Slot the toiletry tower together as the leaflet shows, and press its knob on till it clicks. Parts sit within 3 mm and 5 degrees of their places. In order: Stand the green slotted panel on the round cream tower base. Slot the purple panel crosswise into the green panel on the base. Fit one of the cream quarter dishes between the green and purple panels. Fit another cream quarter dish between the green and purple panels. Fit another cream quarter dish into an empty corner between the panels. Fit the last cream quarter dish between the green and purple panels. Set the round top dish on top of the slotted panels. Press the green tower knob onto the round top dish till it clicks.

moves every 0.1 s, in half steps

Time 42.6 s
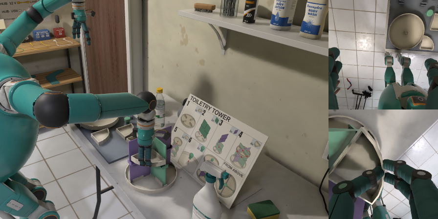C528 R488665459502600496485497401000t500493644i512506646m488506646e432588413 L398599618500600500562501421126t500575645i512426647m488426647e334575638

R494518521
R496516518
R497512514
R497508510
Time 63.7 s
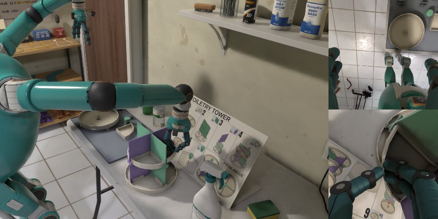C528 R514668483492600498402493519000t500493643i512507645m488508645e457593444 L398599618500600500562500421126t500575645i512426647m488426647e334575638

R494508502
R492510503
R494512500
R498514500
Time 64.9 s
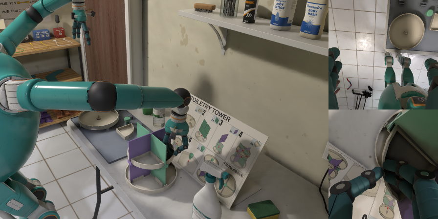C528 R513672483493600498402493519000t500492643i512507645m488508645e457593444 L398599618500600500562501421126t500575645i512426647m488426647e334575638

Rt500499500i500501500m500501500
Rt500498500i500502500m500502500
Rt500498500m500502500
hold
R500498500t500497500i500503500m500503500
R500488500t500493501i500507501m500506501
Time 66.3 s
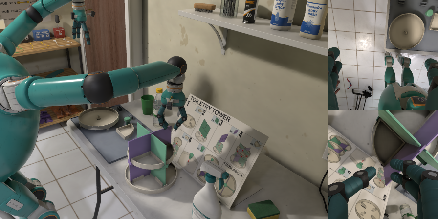C528 R508644493495600498402495518021t500480645i512518646m488519646e455585444 L398599618500600500562501421126t500575645i512426647m488426647e334574638

R445504591e506488526
R443526593500500498500e511496531
R447538591
R449552586502498500500
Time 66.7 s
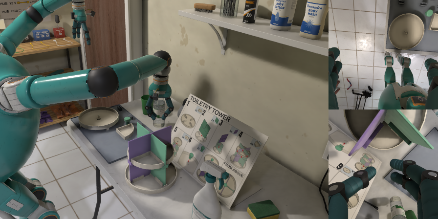C528 R496648512497600498402497517021t500480645i512518646m488519646e457584450 L398599618500600500562500421126t500575645i512426647m488426647e334575638

R453556584502498500500
R453558582502498498500
R451558582
R450560580e513512561
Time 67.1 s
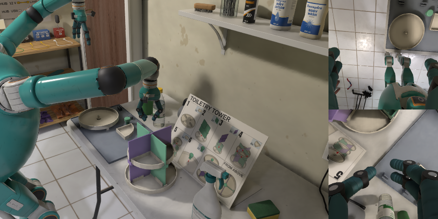C528 R485660530497600499401498516021t500480645i512518646m488519646e461588462 L398599618500600500562501421126t500575645i512426647m488426647e334575638

R452560580502500498500
R452560580
R450562578502498498500
R452558576
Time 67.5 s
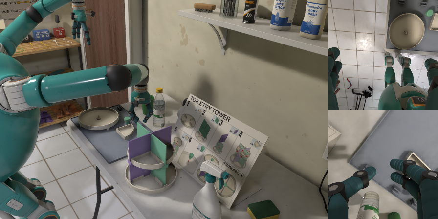C528 R474674547498600499401498516021t500480645i512518646m488519646e463592477 L398599618500600500562501421126t500575645i512426647m488426647e334575638

R452558572502498498500
R459550562
R468540549
R481526532502498498500
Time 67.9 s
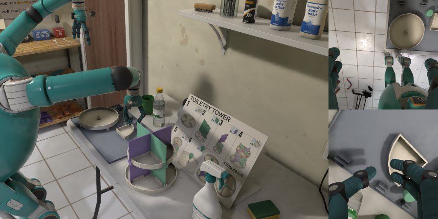C528 R465684560499600499401499515021t500480645i512518646m488519646e462599491 L398599618500600500562501421126t500575645i512426647m488426647e334575638

R487516517e496500522
R495508506e499498508
hold
hold
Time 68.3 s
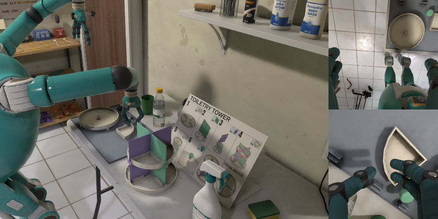C528 R463687563500600500401500514021t500480645i512518646m488519646e462599493 L398599618500600500562501421126t500575645i512426647m488426647e334575638

hold
R500514502
R500532502t500503500i500497500m500496500
R500544502t500504500i500496500
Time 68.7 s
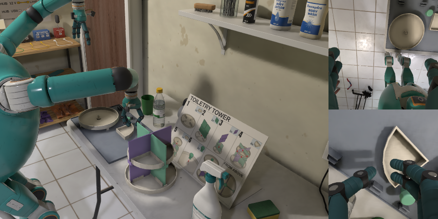C528 R463689563500600500401499514021t500480645i512518646m488519646e462601494 L398599618500600500562500421126t500575645i512426647m488426647e334575638

R500546500m500496500
R500540500t500507498i500495499m500495499
R500526500t500501500i500499500m500499500
R500512500t500507497i500495498m500495498
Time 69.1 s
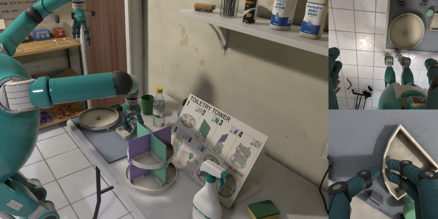C528 R463697563499600500401499514010t500486644i512514646m488514646e462606496 L398599618500600500562501421126t500575645i512426647m488426647e334575638

Rt500498501i500501501m500501501
R500500500t500504499i500497499m500496499
Rt500499502i500500501m500499501
Rt500502502i500497501m500496501
Rt500502501m500497501
Rt500504500i500496500m500496500
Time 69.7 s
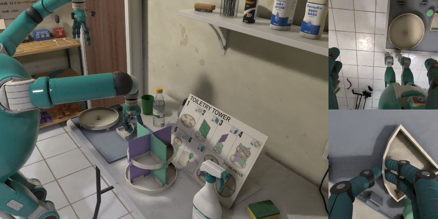C528 R463698563500600500401500514003t500490645i512510647m488509647e462606496 L398599618500600500562500421126t500575645i512426647m488426647e334575638

Rt500505500i500495500m500494500
Rt500499500i500495500m500499500
Rt500508496i500494497m500493497
Rt500521488i500485492m500484491
Rt500531479i500478487m500476486
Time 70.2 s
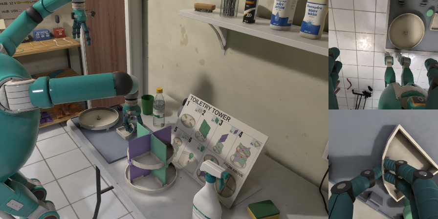C528 R463698563500600500401500514000t500491645i512507646m488507647e462606496 L398599618500600500562500421126t500575645i512426647m488426647e334575638

Rt500531479i500477487m500475486
R500498500i500477487
R500492500
R500480500
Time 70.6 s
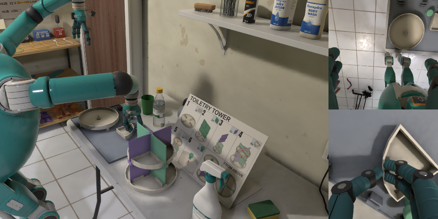C528 R463698563499600500401499514000t500492644i512507646m488507646e462606496 L398599618500600500562500421126t500575645i512426647m488426647e334575638

R500462500
R500448500
R500450500
R498462500
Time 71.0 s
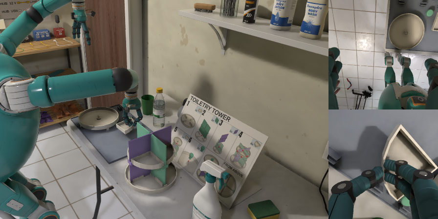C528 R463688563500600500401500514000t500492644i512507646m488507646e462601494 L398599618500600500562500421126t500575645i512426647m488426647e334575638

R500480500
hold
hold
hold
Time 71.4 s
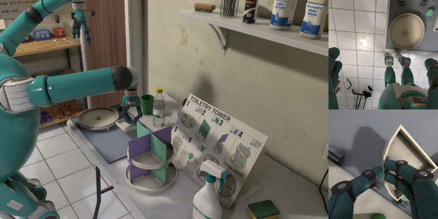C528 R463686563500600500401500514000t500492644i512507646m488507646e462599493 L398599618500600500562500421126t500575645i512426647m488426647e334575638

R505498494500494500500
R511492485500486502500
R522480472498474502500
R535470461498460502500
